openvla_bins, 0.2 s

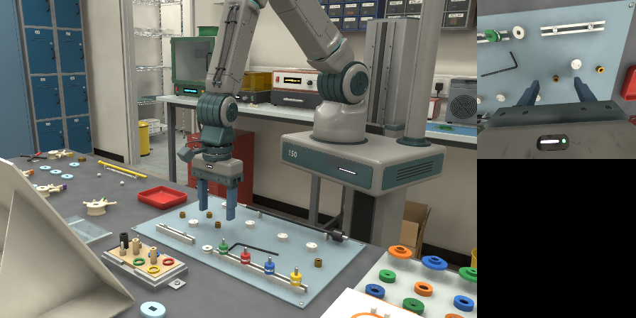R -49 113 864, -2 96 27, -79 -18 59, 70. Camera 385, 2 -96 -27

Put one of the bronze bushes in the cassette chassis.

128 128 128 128 128 128 163
